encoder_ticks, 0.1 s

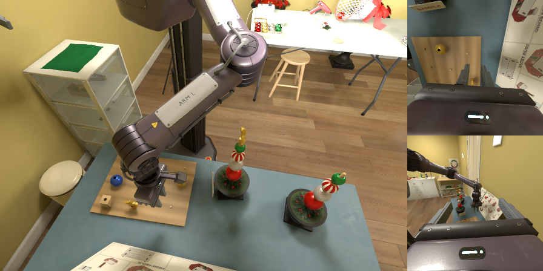R joints 68 49 -62 87 -44 58 -133, 529 -53 552, -17 98 -7, 98 17 10, 110. L joints 49 60 -67 78 -72 -20 38, 462 417 164, 0 8 -100, 89 45 3, 26. Torso joints 900. Base. Camera 560 669 765, -49 -40 -78, -65 76 1
2817,2608,1341,3037,1542,2710,534,110,2602,2735,1281,2936,1224,1820,2479,26,900,0,0,2048

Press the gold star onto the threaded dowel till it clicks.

2817,2608,1341,3037,1542,2710,534,110,2605,2642,1279,2866,1234,1806,2513,26,900,0,0,2048
